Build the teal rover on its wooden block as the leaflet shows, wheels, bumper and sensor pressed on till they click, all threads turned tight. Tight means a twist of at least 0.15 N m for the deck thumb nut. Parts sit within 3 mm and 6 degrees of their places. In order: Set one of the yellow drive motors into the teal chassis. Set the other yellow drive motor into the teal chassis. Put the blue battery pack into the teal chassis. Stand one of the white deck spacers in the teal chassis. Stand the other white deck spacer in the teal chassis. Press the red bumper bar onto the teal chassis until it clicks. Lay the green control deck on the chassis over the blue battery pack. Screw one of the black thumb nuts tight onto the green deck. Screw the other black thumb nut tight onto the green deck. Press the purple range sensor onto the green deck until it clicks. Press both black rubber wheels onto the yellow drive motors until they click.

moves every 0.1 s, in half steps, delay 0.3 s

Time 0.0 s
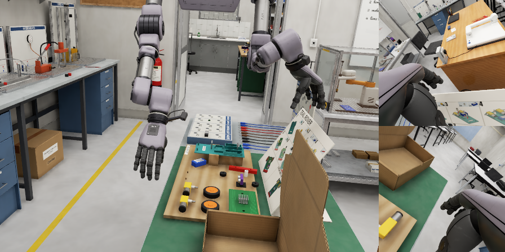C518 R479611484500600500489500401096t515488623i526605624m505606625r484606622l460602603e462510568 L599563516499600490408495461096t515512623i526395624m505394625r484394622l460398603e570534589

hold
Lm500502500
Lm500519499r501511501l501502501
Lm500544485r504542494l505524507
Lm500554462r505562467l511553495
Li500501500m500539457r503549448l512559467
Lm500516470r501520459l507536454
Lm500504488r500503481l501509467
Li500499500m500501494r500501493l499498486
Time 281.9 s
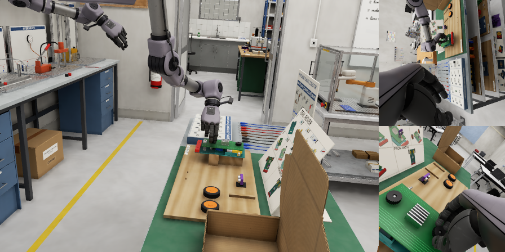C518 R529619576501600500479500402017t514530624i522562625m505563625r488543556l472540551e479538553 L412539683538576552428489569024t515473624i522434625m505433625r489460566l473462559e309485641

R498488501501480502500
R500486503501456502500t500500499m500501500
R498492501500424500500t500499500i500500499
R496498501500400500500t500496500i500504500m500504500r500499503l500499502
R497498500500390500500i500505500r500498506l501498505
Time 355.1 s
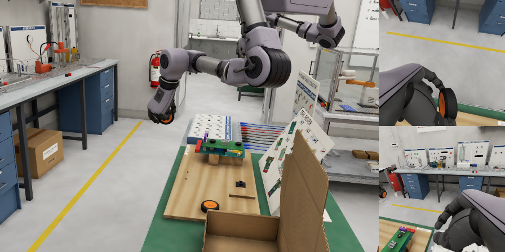C518 R565540649491579439401500515000t515537624i521556625m505543574r489540566l473538559e650509618 L481580525533575557576443532032t516485624i524420625m505455563r488457556l472460551e546525450

L478468517503524528500
L476468515502524529500
L476468518503524530500
L476468518503524530500
L476468518500524530500
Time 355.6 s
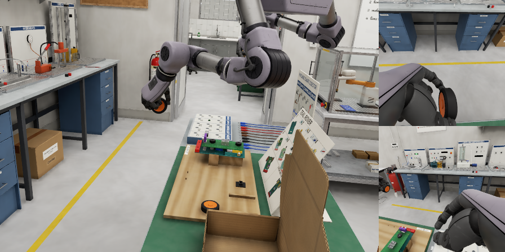C518 R565540649491579439401500515000t515537624i521556625m505543574r489540566l473538559e650509618 L474572530526581553593464510032t516485624i524420625m505455563r488457556l472460551e546525450

L476468518500522530500t506456485
L478468517501522532500
L478470517501522532500
L478470517500522533500
L476468518498522531500
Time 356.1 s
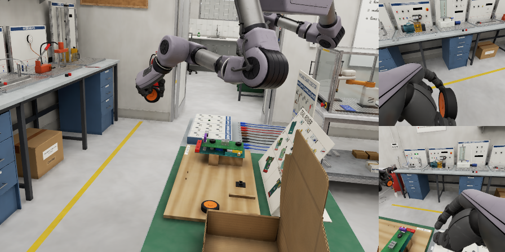C518 R565540649491579439401500515000t515537624i521556625m505543574r489540566l473538559e650509618 L467564534514586549599491489032t515485624i524420625m505455563r488457556l472460551e544526451

L478468517498520531500
L478468517500520533500
L480470517500518533500
L479472516497518532500
L478470517496518535500
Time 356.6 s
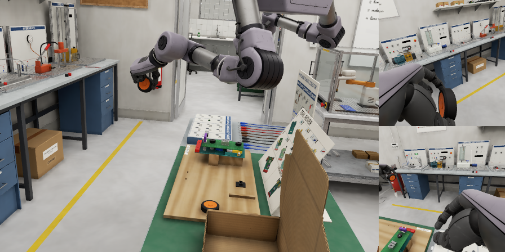C518 R565540649491579439401500515000t515537624i521556625m505543574r489540566l473538559e650509618 L460555539496588547592521468032t514484624i524420625m505455563r488457556l472460551e540526449

L478470517496518535500
L478470517498518534500
L478470517498518534500
L478472514497516532500
L479472516497514532500
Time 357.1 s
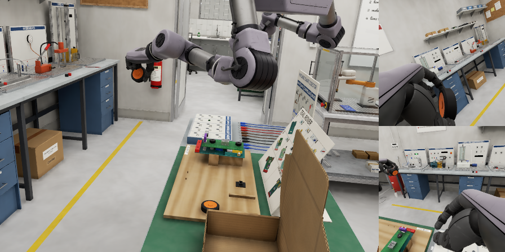C518 R565540649491579439401500515000t515537624i521556625m505543574r489540566l473538559e650509618 L454547543477585547575546452032t514484624i524420625m505455563r488457556l472460551e535527448

L482478513497512530500
L487484510498508521500
L492490506500506513500
hold
hold
